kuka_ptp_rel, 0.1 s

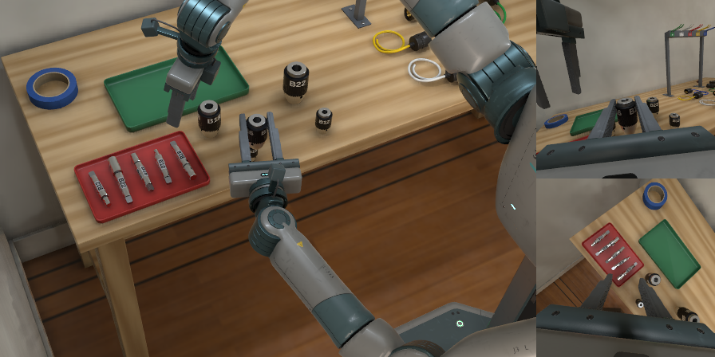R joints -27 122 19 108 -82 73 -101, 539 -545 214, 11 -25 -96, -74 -67 9, 61. L joints 55 -17 -75 70 -54 33 -74, 411 -483 175, -34 -94 2, -94 34 0, 42. Torso joints 689. Camera 870 407 1242, -30 -55 -78, -89 45 3

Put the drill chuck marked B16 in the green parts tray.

R: PTP_REL {A1 2.74, A2 -1.89, A3 -0.41, A4 2.15, A5 1.41, A6 1.85, A7 -3.04}
R: GRIP(62.8)
L: GRIP(32.0)
